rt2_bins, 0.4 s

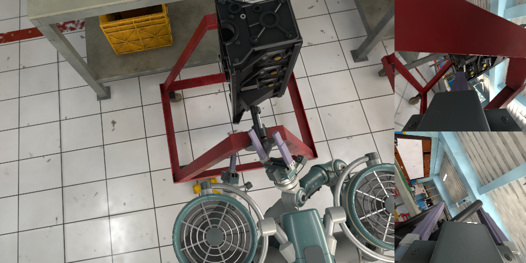R 368 70 878, 73 32 60, -39 -53 75, 80. L 440 112 470, 90 -26 34, -39 -16 91, 0. Camera 160 241 1690, 30 1 -96, -16 -98 -6

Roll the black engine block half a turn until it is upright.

0 128 128 128 128 128 128 0 153 135 135 84 108 161 255
